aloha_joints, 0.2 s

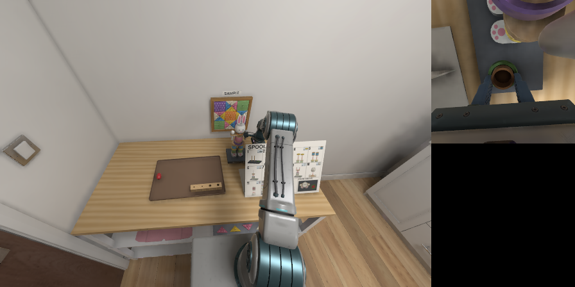R joints 16 62 0 70 10 50 -112, 670 -145 807, -1 14 -99, 100 -1 -1, 37. Torso joints 546. Base. Camera 5 145 1561, 71 -5 -70, -7 -100 0
[0.276, 1.089, -0.007, 1.230, 0.183, 0.876, -1.956, 0.33, 0.546, 0.000, 0.000, 0.000]

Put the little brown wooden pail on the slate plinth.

[0.277, 1.088, -0.007, 1.236, 0.183, 0.871, -1.957, 0.43, 0.546, 0.000, 0.000, 0.000]
